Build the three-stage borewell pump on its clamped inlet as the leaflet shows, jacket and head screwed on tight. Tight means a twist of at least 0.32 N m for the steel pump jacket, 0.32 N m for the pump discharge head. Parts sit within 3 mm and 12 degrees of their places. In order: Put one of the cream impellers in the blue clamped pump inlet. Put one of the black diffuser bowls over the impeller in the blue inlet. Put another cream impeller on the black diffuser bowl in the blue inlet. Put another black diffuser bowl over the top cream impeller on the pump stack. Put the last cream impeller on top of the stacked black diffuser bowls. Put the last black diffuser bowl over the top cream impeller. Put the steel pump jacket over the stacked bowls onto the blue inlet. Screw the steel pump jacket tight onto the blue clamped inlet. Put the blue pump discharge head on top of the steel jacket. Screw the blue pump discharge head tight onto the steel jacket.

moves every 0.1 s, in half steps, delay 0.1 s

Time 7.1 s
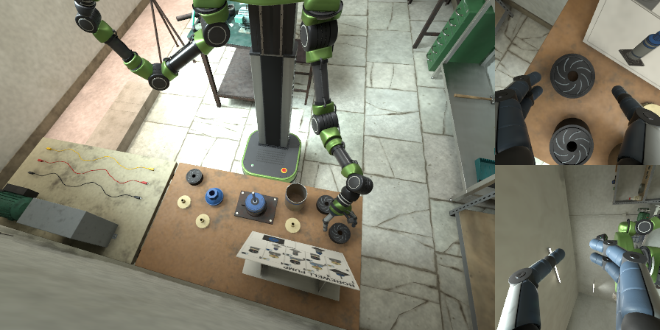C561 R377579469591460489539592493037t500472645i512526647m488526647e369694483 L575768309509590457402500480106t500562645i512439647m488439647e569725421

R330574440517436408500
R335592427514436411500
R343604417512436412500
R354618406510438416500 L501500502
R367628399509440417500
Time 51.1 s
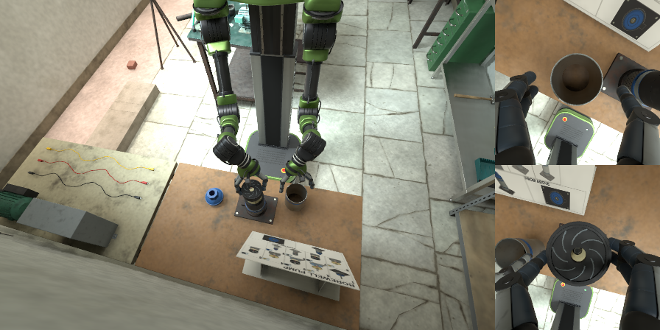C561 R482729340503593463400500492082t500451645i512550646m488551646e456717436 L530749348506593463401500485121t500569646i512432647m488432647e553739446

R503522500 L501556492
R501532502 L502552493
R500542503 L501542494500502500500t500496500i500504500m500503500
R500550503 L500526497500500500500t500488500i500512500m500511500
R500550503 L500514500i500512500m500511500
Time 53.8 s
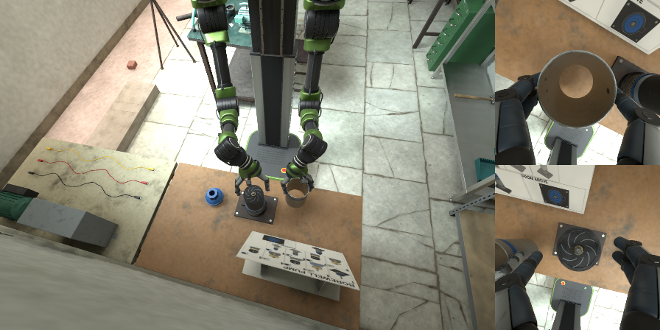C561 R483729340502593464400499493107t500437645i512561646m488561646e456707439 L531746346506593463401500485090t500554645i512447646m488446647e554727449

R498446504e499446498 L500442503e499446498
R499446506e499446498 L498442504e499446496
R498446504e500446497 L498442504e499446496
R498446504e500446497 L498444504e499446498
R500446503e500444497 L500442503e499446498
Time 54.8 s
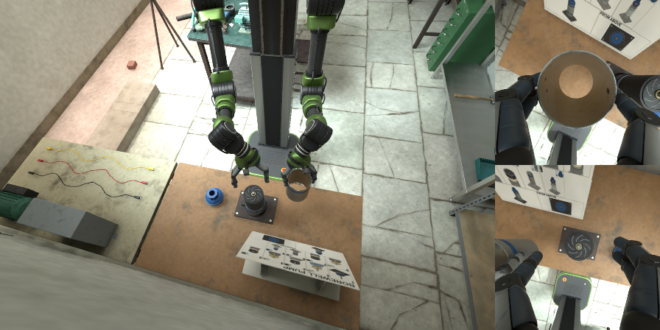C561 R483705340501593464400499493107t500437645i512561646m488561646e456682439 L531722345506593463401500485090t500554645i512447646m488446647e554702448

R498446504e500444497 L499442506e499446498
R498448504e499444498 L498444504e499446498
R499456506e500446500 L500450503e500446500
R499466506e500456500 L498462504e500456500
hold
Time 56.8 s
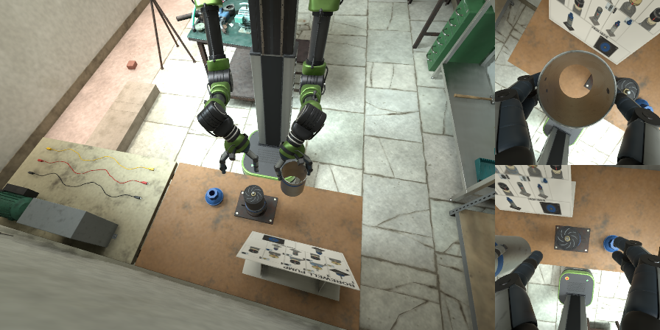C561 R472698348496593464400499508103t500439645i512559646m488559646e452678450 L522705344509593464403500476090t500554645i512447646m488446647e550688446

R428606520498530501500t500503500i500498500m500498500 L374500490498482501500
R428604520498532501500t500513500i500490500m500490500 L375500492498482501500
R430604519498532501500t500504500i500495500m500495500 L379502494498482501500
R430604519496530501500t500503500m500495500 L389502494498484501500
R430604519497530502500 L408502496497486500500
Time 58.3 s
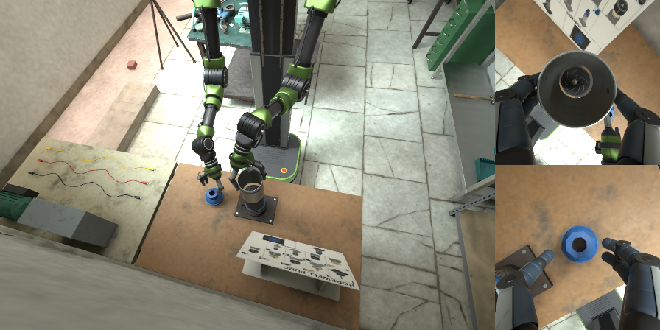C561 R429759357475592470424500564071t500456645i512544646m488544647e444687469 L481707340517593466410501456090t500554645i512447646m488446647e532682436

hold
hold
hold
L502492503
R504496502
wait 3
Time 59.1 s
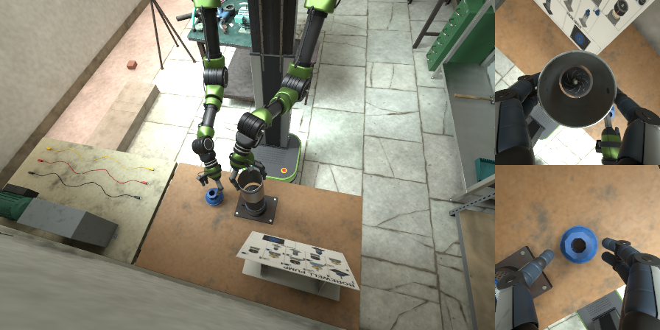C561 R429759357474592470424500565071t500456645i512544646m488544647e444687468 L482707340517593466410501456090t500554645i512447646m488446647e533682436

L502506506501500502500
L502518506504500502500
L502528506
L501528504
L500528503
L501530504
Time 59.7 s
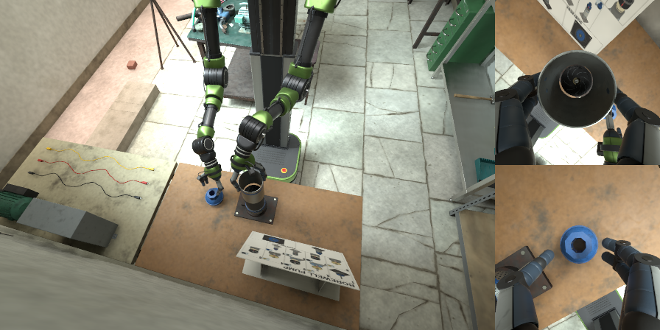C561 R429759357474592470424500565071t500456645i512544646m488544647e444687468 L482712340516593468410501456090t500554645i512447646m488446647e533682437

L501542504500498500500
L501552504498496501500
L502562503500494500500
L502564503
L502564503500496500500
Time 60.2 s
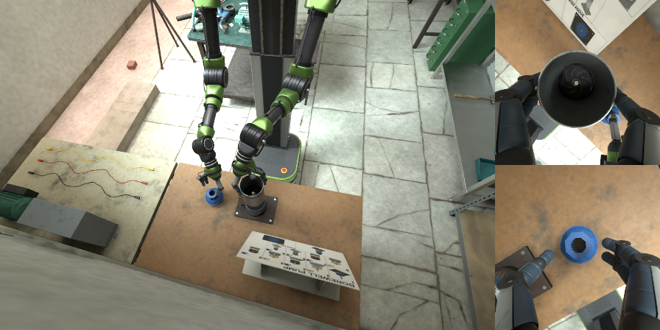C561 R429759357474592470424500565071t500456645i512544646m488544647e444687468 L482723340517593469411501454090t500554645i512447646m488446647e534683439

L501562504498496501500
L501556504498496501500
L501550504498496501500
L501538504
L501528504500502500500
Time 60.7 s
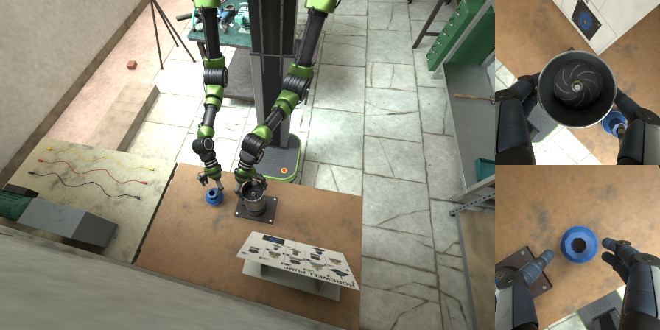C561 R429759357474592470424500565071t500456645i512544646m488544647e444687468 L482737340518593469413500451090t500554645i512447646m488446647e534683439

L502514503500524500500
L505504504500550500500
L508502507500578500500
L509502506500598500500
L511502505501608502500
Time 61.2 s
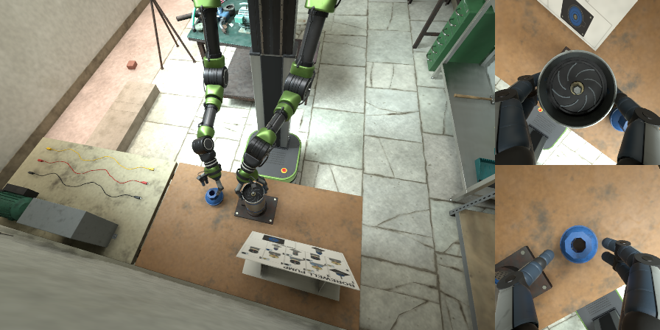C561 R429759357475592470424500565071t500456645i512544646m488544647e444687468 L482740340511593466404501473090t500554645i512447646m488447647e536684439

L510502503501612502500
L511502502501614502500
L510502500503614500500
L510502497503614500500
L510502497502612499500
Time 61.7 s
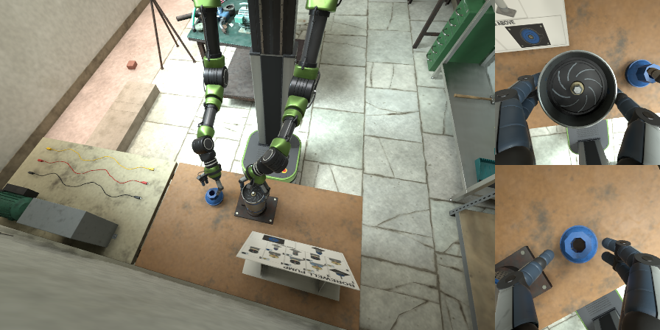C561 R429759357475592469424500565071t500456645i512544646m488544647e444687468 L482740340482593468414501551090t500554645i512447646m488447647e539679429

L508502497502602499500
L508504497502586499500t500470498i500523499m500522499
L506502498502558499500t500490501i500508501m500507501
L506498501502532499500t500500501i500499500m500499500
L504498502502514499500t500501500i500497500m500497500
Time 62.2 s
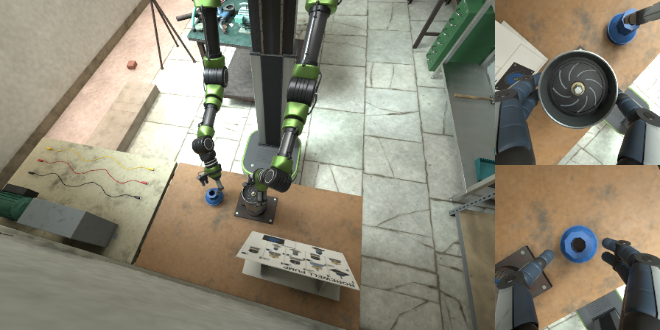C561 R429759357474592469424500565071t500456645i512544646m488544647e444687468 L483741339466593487466501594091t500556645i512448646m488448647e534662408

Lt500501500i500496500m500496500
Lt500502500i500495500m500495500
Lt500510500i500489500m500488500
Lt500511500m500491500
Lt500507501
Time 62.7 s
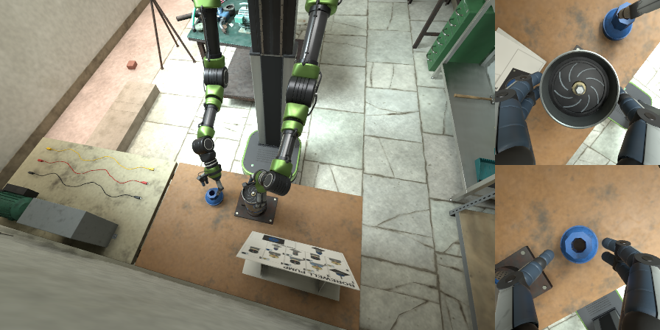C561 R429759357474592470424500565071t500456645i512544646m488544647e444687468 L483741339466593490472500596110t500565645i512438647m488437647e533659405

Lt500501501m500498500
Lt500498501
L502498506t500498500
hold
hold
hold
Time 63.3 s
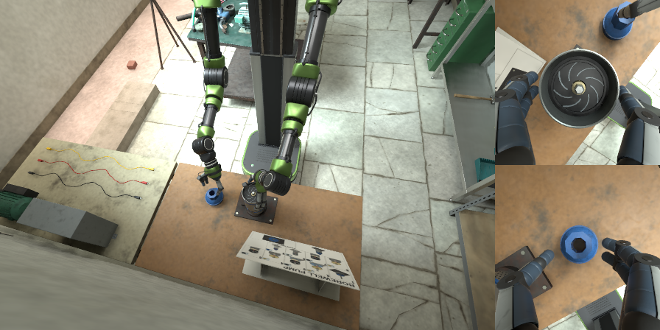C561 R429759357474592470424500565071t500456645i512544646m488544647e444687468 L483741339466593490472500596116t500567646i512435647m488434647e533659406

L499498506498472494500
L498500507498444487500
L495504511496408478500
L494502509499384471500
L493504508502368469500
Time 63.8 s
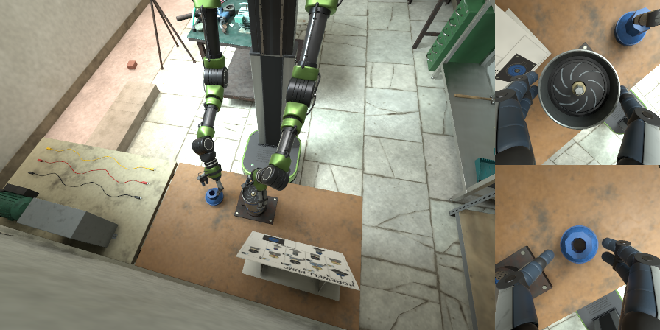C561 R429759357474592470424500565071t500456645i512544646m488544647e444687469 L483742339480596479441505580116t500567645i512434647m488434647e535672419

L491504504508362470500
L490508500514360472500
L490508497520360476500
L492508496525362480500
L496506495528364484500
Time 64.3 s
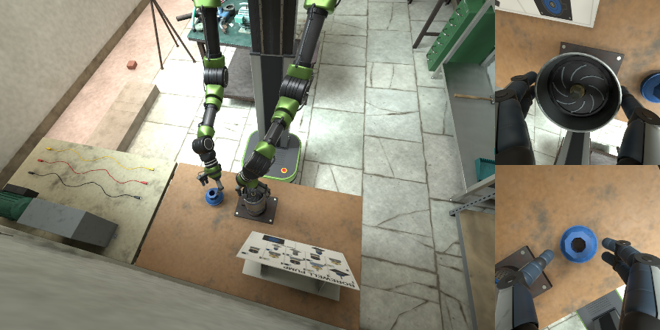C561 R429759357474592470424500565071t500456645i512544646m488544647e444687468 L482743340519597488402520504116t500567645i512434647m488434647e529672422

L498502497521376492500
L502500499510392497500t500497500i500503500m500502500
L501498502503426500500t500489500i500511500m500510500
L502496503500460500500t500488500i500512500m500511500
L502496503500484500500t500488500i500501500m500498500
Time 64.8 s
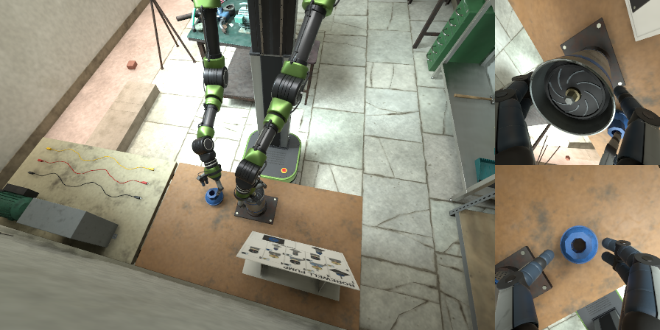C561 R429759357474592470424500565071t500456645i512544646m488544647e444687469 L482744339520595522435530430104t500560646i512440646m488439647e523661413

Lt500497501i500502501m500501501
Lt500483501i500513501m500513501
Lt500470500i500527501m500528501
Lt500463497i500531500m500531500
L501498504500500500500m500527501
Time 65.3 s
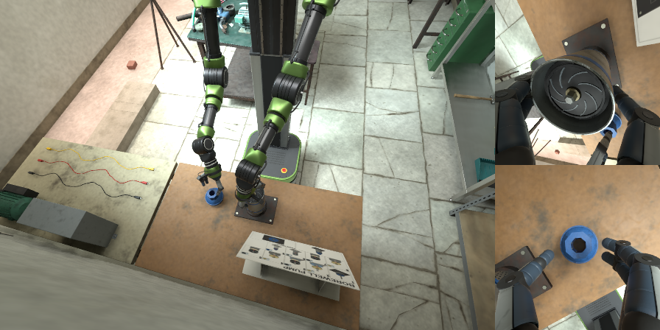C561 R429759357475592470424500565071t500456645i512544646m488544647e444687468 L482744339519596522438529428097t500557646i512443646m488443647e523661413

Lt500463497m500525501
Li500527500
hold
L501498504502512499500
L501498504502542499500
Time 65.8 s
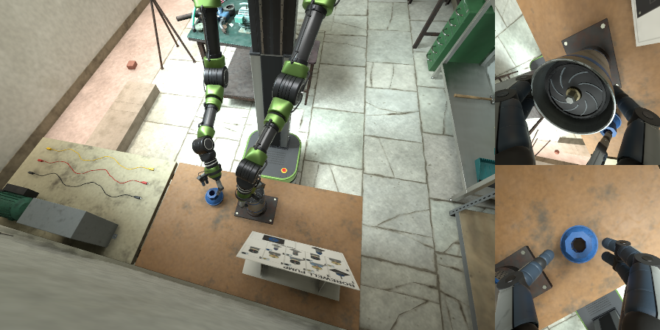C561 R429759357474592470424500565071t500456645i512544646m488544647e444687468 L482744339519596522437529428095t500557646i512444646m488444647e523662413

L499498506502578499500
L499500508502612499500
L500500510502634499500
L501500509502644499500
L503498510502648499500
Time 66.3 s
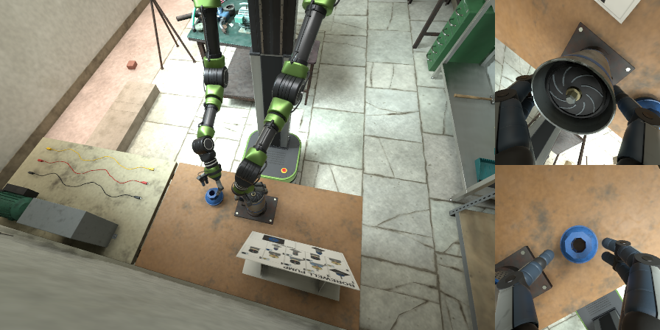C561 R429759357474592470424500565071t500456645i512544646m488544647e444687468 L482744339529596505406529484095t500557646i512445646m488444647e523662413

L504498509502650499500
L504500509500650497500
L506500508500650497500
L508498507500650497500
L508498504500650497500
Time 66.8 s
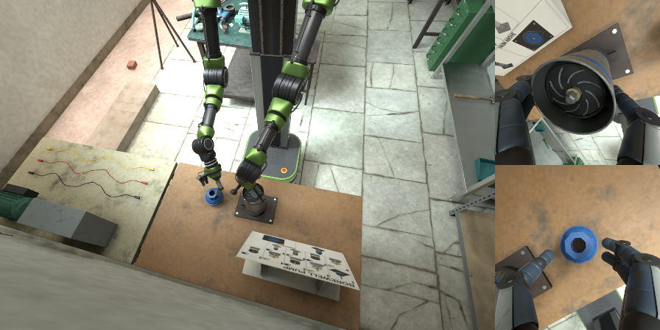C561 R429759357474592470424500565071t500456645i512544646m488544647e444687468 L482744340517596476443529577095t500557646i512445646m488444647e523662413

L508500504499650498500
L508500501499650498500
L507500500499650498500
L507500500499650498500
L506500498497650500500
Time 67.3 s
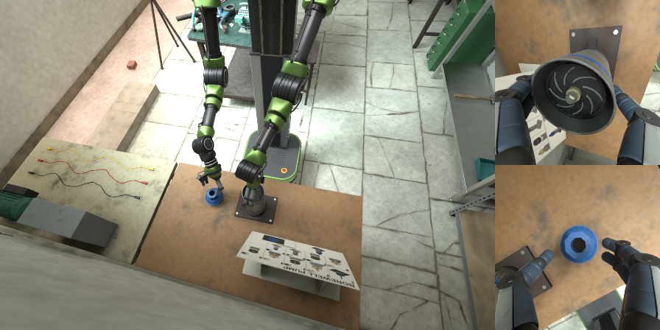C561 R429759357475592470424500565071t500456645i512544646m488544647e444687468 L482744340486596475544529585095t500557646i512445646m488445647e522660412

L505500496497650500500
L505500496498650501500
L502500496498650501500
L502500496498650501500
L499500496498650501500
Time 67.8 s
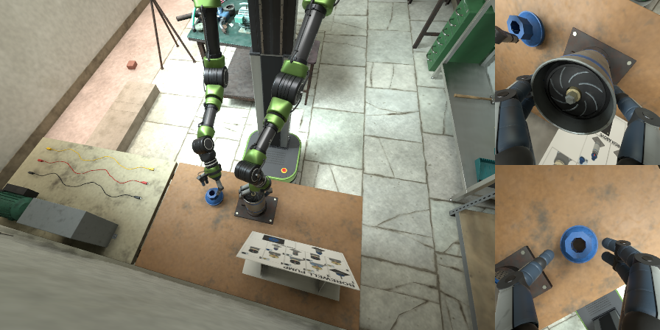C561 R429759357474592470424500565071t500456645i512544646m488544647e444687468 L483744340471596502596529499095t500557646i512445646m488445647e522660412

L498500497500650503500
L496500498500650503500
L497500500500650503500
L496500501500650503500
L496500501502642503500
